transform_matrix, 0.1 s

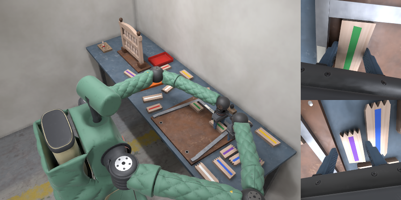R 782 -244 819, 0 0 -100, 5 -100 0, 63. L 825 -61 779, 0 0 -100, -100 -5 0, 54. Camera -50 -843 2068, 32 66 -68, 88 -48 -6
right matrix: 0.999 0.053 0.003 0.782 0.053 -0.999 0.001 -0.244 0.003 -0.001 -1.000 0.819; gripper: 0.063
left matrix: 0.053 -0.999 0.002 0.825 -0.999 -0.053 -0.002 -0.061 0.002 -0.002 -1.000 0.779; gripper: 0.054

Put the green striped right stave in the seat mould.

right matrix: 0.999 0.053 0.003 0.781 0.053 -0.999 0.001 -0.244 0.003 -0.001 -1.000 0.819
left matrix: 0.053 -0.999 0.003 0.824 -0.999 -0.053 -0.001 -0.062 0.001 -0.003 -1.000 0.775; gripper: 0.067
